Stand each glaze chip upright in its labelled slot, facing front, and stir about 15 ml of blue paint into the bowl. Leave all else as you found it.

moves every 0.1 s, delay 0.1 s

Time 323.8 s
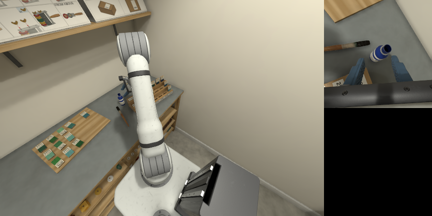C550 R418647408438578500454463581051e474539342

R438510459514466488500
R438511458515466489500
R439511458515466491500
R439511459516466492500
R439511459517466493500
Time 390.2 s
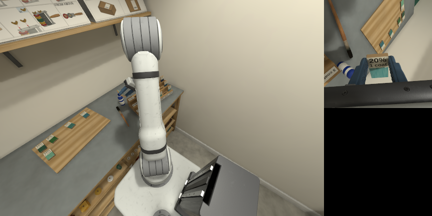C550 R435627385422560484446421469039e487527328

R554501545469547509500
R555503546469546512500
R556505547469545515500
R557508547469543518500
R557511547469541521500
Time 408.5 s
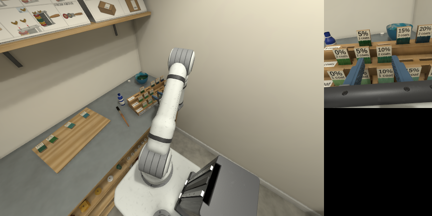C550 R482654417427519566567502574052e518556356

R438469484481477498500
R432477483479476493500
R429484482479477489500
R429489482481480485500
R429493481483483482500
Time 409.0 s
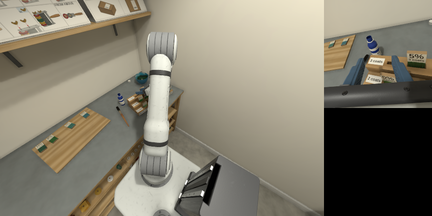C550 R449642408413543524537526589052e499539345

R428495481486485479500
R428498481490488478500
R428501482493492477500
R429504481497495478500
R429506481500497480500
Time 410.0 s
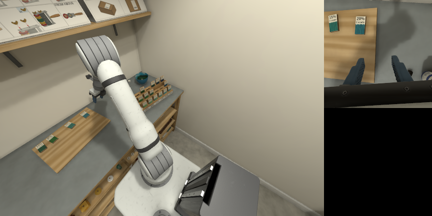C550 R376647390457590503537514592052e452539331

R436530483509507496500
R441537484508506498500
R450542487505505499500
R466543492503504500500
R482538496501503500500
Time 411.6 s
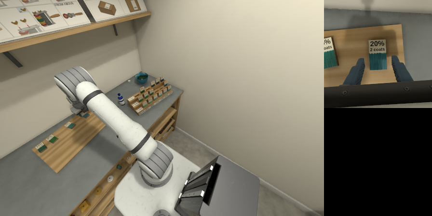C550 R343674381464591520548500588052e423561328

R500517500499501500500
R500516501
R501513500500501500500
R500507499
R500503499
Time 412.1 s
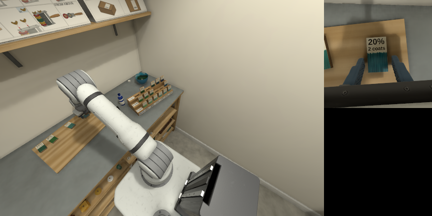C550 R343681381465592520549500587052e421565330

hold
hold
hold
R501500500500500500460
R501500500500500500460
R500500500500500500460
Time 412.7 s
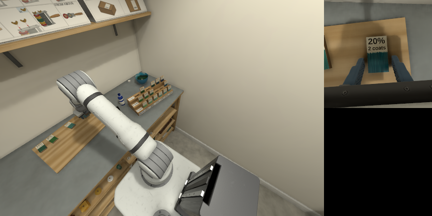C550 R343682381465591520549500587051e420566330

R500499500500500500460
R500500500500500500490
R500500500500500500490
R500498500500500500490
R500494500
R502488499500498500500
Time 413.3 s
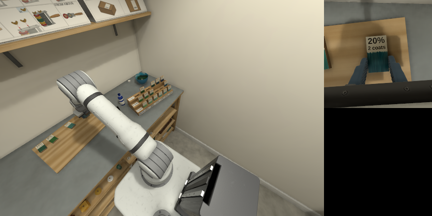C550 R343682381465591520549500587039e420566330

R506482498500494500500
R512480498500488500500
R519484497499482499500
R524490496499477499500
R527495495499475500500
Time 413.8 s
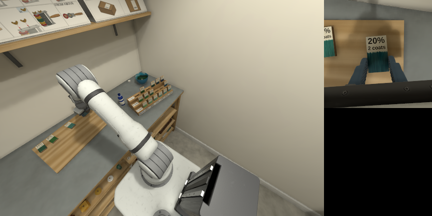C550 R347674380463592514535500594039e425559330

R525500495500476501500
R521507496500479501500
R515514497500485501500
R507517499
R502514500500498500500
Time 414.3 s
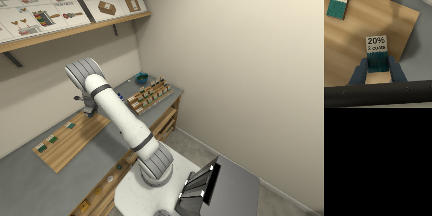C550 R359676378459591499499500600039e431557334

R500509500
R500505500
hold
hold
hold
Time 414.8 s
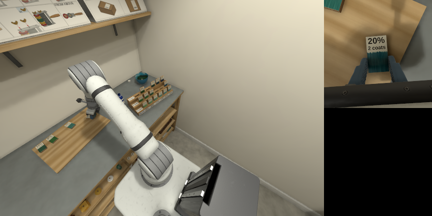C550 R359680378459591498497500600039e430559336

R500501500
R501503499
R501505499
R500506500
R500505500
R500500500
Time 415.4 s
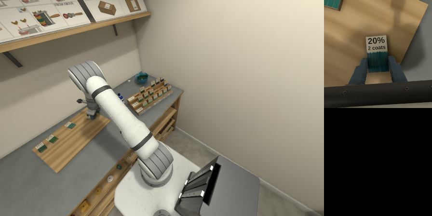C550 R359682378459591499497500600039e430560336

hold
hold
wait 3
R500500500500500500513
hold
hold
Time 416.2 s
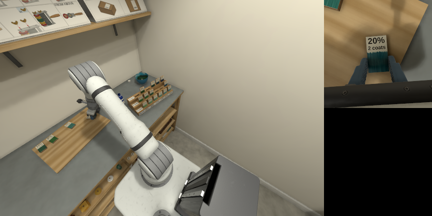C550 R359682378459591499497500600039e430560336

hold
hold
hold
hold
R500496500
R500491500
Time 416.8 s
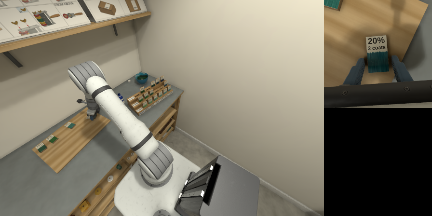C550 R359682378459591499497500600052e430560336

R498485499500500496500
R496482499500500491500
R491483499501499483500
R489487500501500477500
R488491500501500473500
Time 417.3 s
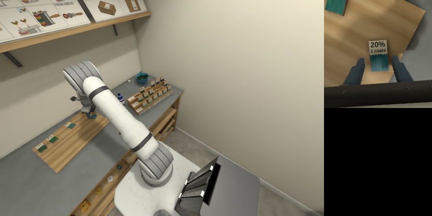C550 R357674378475597499496500600052e428559333

R489494500501501473500
R490498500502501476500
R492501500501500481500
R495504500500500488500
R498506500500500494500
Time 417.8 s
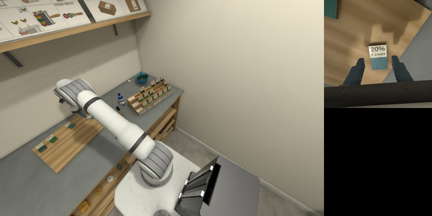C550 R352673378515599500497500600052e415576331

R500505499
hold
hold
hold
R500506500
R499512501
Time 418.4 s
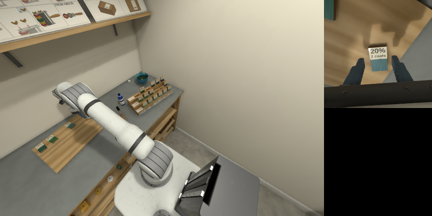C550 R351674378518598500497500600052e413581331

R499516501
R499515501
R500512500
R500508500
R500504500
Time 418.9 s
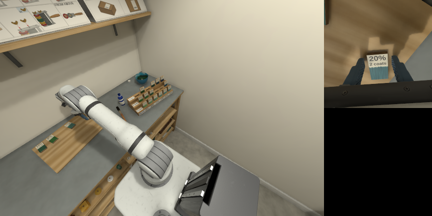C550 R351681378518598500497500600052e411585332

R500501500
hold
hold
R500500500500500500460
R500500500500500500460
R500500500500500500460
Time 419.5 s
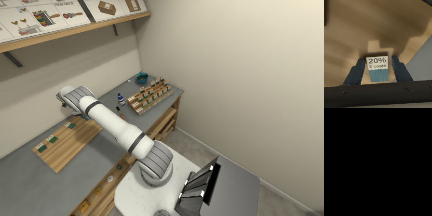C550 R351682378518598500497500600051e411586332

R501499500500500500460
R501499500500500500460
hold
hold
R500496499
R500490500
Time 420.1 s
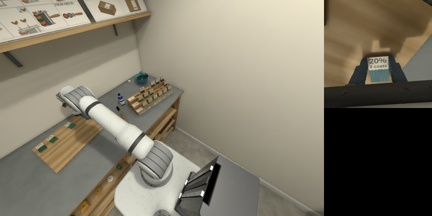C550 R351682378518598500497500600039e411586332

R501477501500500502500
R505463503500500503500
R515449507497501506500
R525442512494502508500
R536442519490503510500
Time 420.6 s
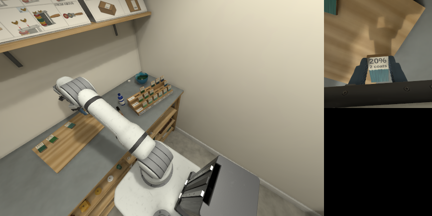C550 R355665380511599498498502600039e416574332

R544448522488503512500
R550454525487504515500
R553459527488505517500
R556464528489506519500
R558468529490506520500
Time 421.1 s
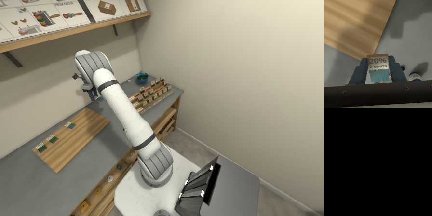C550 R378641392485597479502522598039e440552338

R560472530492508522500
R560475531495509523500
R561478531498510523500
R562480532500511523500
R563483532502513524500
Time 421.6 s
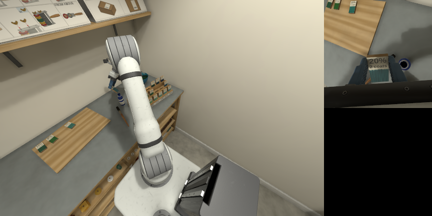C550 R409628407446580476505532594039e467541343

R563486532505515524500
R563489532508516522500
R563492532510517520500
R564495533512519519500
R564498533514520517500
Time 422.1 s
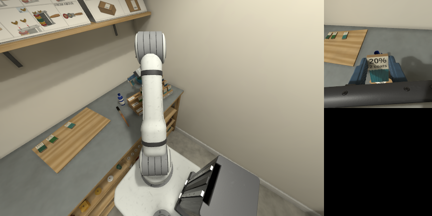C550 R441622424415553503520525595039e489539345

R564501532515521514500
R563505532516521512500
R563511532516521509500
R562517532515522507500
R559525531514522504500
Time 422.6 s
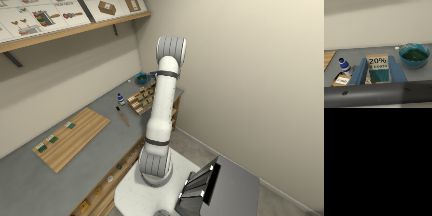C550 R474624440416527546550508586039e506543348

R553533528512520502500
R541543522507516501500
R529549516502511501500
R515546508499506501500
R505537503
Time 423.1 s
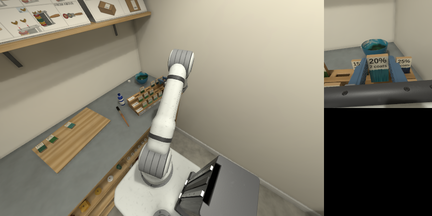C550 R496644452431517571572499570039e518557358

R500524501499501500500
R499513501
hold
R499501499
hold
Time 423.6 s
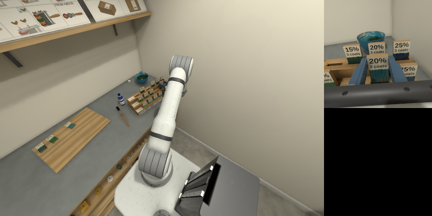C550 R497653452432517572573500569039e520565362

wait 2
R500502500
R499504500
R499506501
R499506500501499501500
R500506500
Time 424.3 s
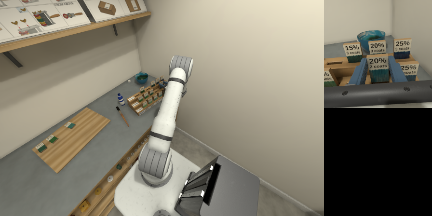C550 R496654452432517572573500569039e520566363

R500506500500500500500
R500505500
R500507500
R500507500
R500506500
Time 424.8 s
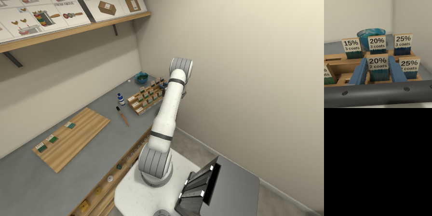C550 R496658452432517571572500569039e520569364

R500505500
R500505500
R500504500
hold
R500502500
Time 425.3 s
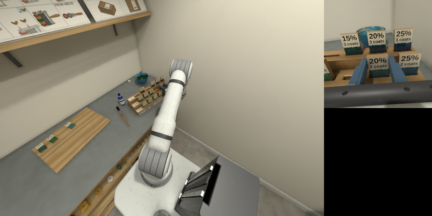C550 R496660452432517571572500569039e521571365

hold
hold
R500500500500500500500
hold
hold
hold
R500500500500500500513
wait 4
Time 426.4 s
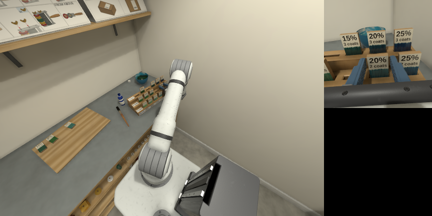C550 R496660452432516571572500569050e521571365

hold
R501499499
R503498497
R506495493
R509490489
R508483487499499499500
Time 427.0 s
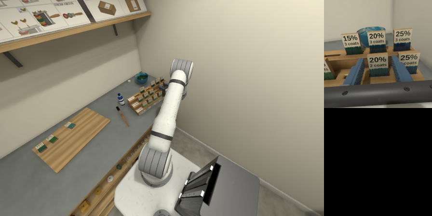C550 R497659451432516571572500569052e522570365

R500475489499498499500
R486470489497496499500
R466470483491492500500
R451473476485488500500
R441479470481486498500
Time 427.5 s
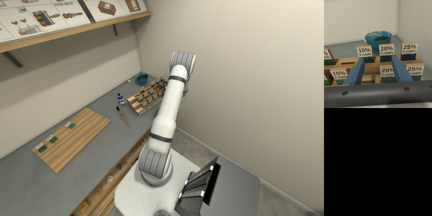C550 R493647444428521566568504573052e518557357

R437486467480485496500
R435491466480485494500
R435495466480486493500
R435498466482487491500
R434501466484487489500
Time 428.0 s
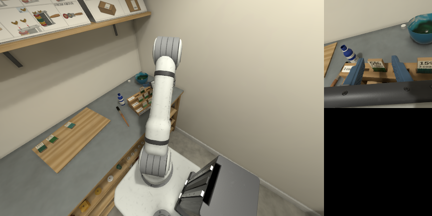C550 R462640428418544536550526582052e501543349

R434503466485487487500
R435504466487488485500
R435505466490490485500
R435505466493490485500
R435508466495491485500
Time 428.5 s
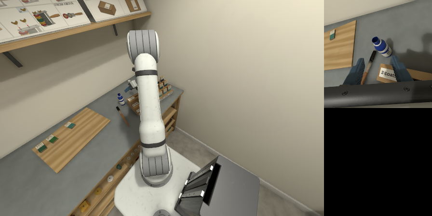C550 R428642411427568506540536584052e482537342

R436509466497492485500
R436509466499493485500
R436510466501494486500
R436512467503495488500
R436513466504495489500
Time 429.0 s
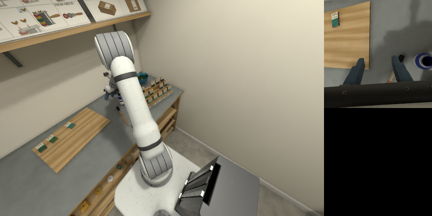C550 R395647394448585494537529588052e461537335

R436514466505496491500
R436515466507497493500
R437517467508498495500
R438518467508498496500
R438520467508499498500
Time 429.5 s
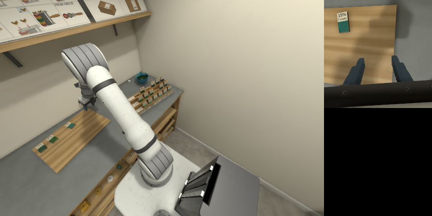C550 R363654376462592500535514593052e440544327

R439522468508500500500
R441525469507500502500
R447528472506500502500
R461528479504500502500
R476524487
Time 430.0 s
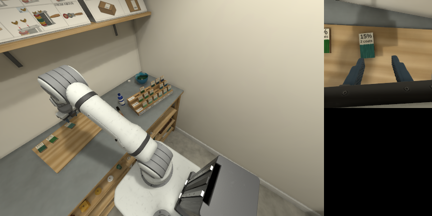C550 R332666361463592512534502594052e420557319

R491516495501501501500
R497509499
R500504500
hold
hold
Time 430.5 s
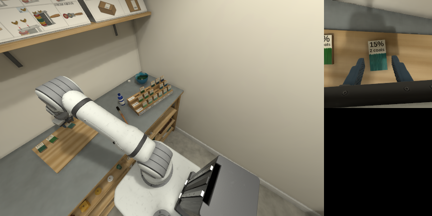C550 R326674357462591514534500594052e414564317

hold
hold
R501506500500499500500
R501512499
R501516499
R500514499
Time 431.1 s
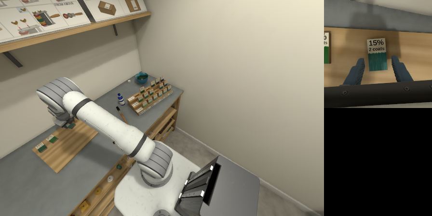C550 R326677357462591514534500594052e414565317

R501512499
R500508500
hold
R500500500
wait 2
R500500500500500500460
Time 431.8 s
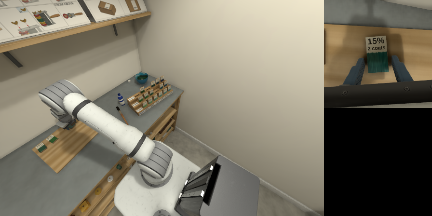C550 R326682357462591514534500594052e412568318

R500500500500500500460
R500500500500500500460
hold
R501500500500500500460
R501500500500500500490
R500499500500500500490
R500495500500500500490
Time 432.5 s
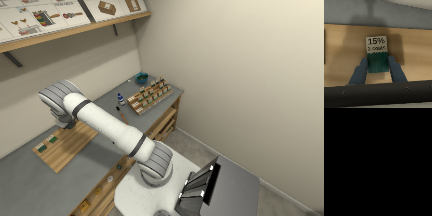C550 R326682357462591514534500594039e412568318

R501490500
R505482502500498500500
R512476505500495500500
R527476512500490499500
R541480518500485499500
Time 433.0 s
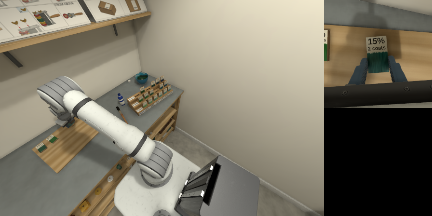C550 R328676358461591513531500595039e415563318

R550489523500482500500
R551499523500481500500
R542510518500484500500
R530518513500488500500
R516521507500493500500
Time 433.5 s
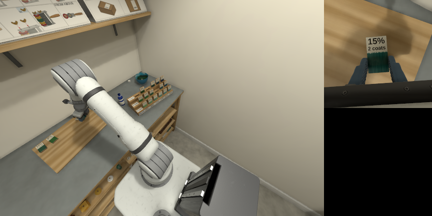C550 R350672367459591501503500600039e428554327

R506520502
R500514500
R499508499
hold
hold
